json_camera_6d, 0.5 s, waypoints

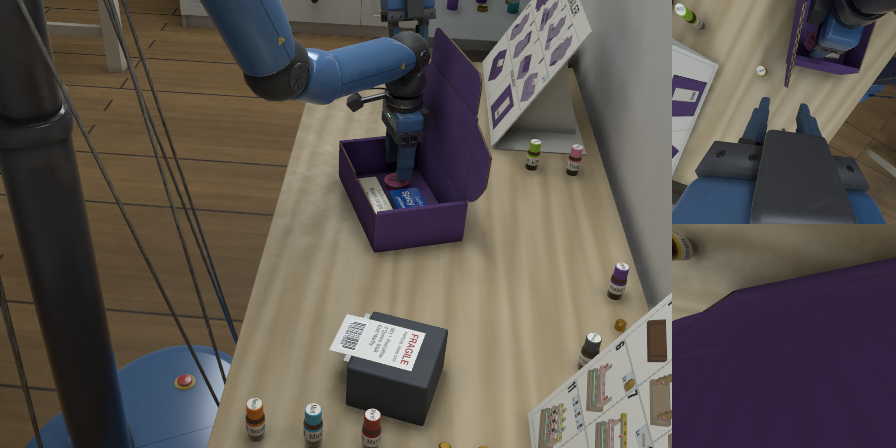R 117 -111 1532, -2 81 58, 24 57 -79, 57. L 143 -318 1580, 6 96 28, -97 13 -21, 41. Base. Camera 851, 2 -81 -58
{"right": {"position": [0.117, -0.111, 1.532], "rotation": [0.970, -0.122, 0.210, 0.242, 0.569, -0.786], "gripper": 0.057}, "left": {"position": [0.143, -0.318, 1.580], "rotation": [0.239, 0.255, -0.937, -0.969, 0.126, -0.213], "gripper": 0.041}, "base": [0.000, 0.000, 0.000]}

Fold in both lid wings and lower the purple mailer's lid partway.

{"right": {"position": [0.108, -0.156, 1.436], "rotation": [0.889, -0.285, 0.357, 0.457, 0.556, -0.694], "gripper": 0.057}, "left": {"position": [0.142, -0.318, 1.581], "rotation": [0.239, 0.255, -0.937, -0.969, 0.126, -0.213], "gripper": 0.041}, "base": [0.000, 0.000, 0.000]}
